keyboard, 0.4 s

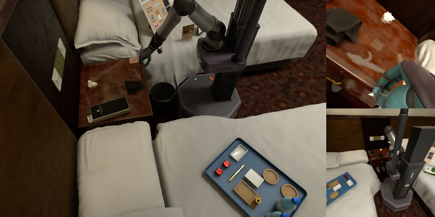R -130 953 1088, 0 100 0, -98 0 -21, 0, tips 16 45 122, 23 54 124, 6 54 124, -10 43 56, -22 42 51. Base. Camera 1546, -1 80 59, 100 1 0

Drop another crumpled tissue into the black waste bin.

> d70 f54 w22 e1
